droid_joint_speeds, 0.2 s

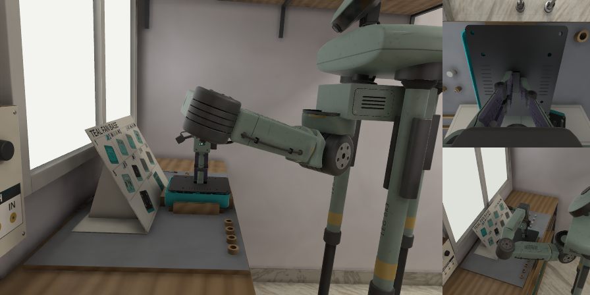R joints -36 104 80 126 73 90 -92, 550 -186 862, 0 0 -100, -1 100 0, 13. Torso joints 586. Base. Camera 536 751 1144, -5 -98 -19, -100 4 6

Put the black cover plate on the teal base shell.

[0.11, 0.00, 0.06, -0.11, 0.03, -0.02, 0.00, 0.94, 0.000, 0.000, 0.000, 0.00]
